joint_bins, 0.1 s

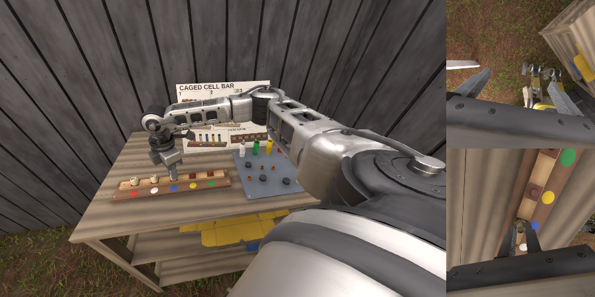R joints 85 40 -92 94 -95 85 -34, 475 -176 47, 1 0 -100, -100 3 -1, 18. L joints -4 127 26 107 131 -95 29, 338 331 319, 0 0 -100, 0 -100 0, 110. Torso joints 407. Base. Head -44 38. Camera 100 -59 434, 57 -54 -62, -69 -72 0

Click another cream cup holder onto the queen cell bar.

130 129 129 130 130 131 128 0 129 127 128 129 128 128 128 255 128 128 128 128 128 128
